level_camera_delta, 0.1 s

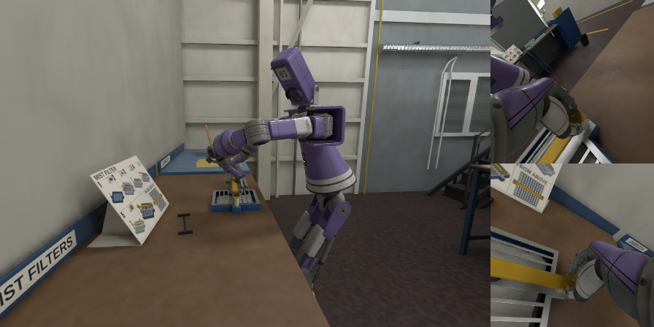R -67 360 1384, 0 100 0, -97 0 23, 29, tips 14 25 125, 24 68 126, 5 69 126, -10 43 56. L -45 359 1118, 0 100 -1, -94 1 34, 29, tips 15 -25 124, 23 -69 126, 6 -69 125, -10 -44 56. Base. Camera 465, 0 19 98, 100 0 0

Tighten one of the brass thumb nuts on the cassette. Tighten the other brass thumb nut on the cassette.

R500500501500449499512t501492500i500507500m501506500r500499503 L501500500500448500512t500507500i500493500m500493500r500501504 B500500500
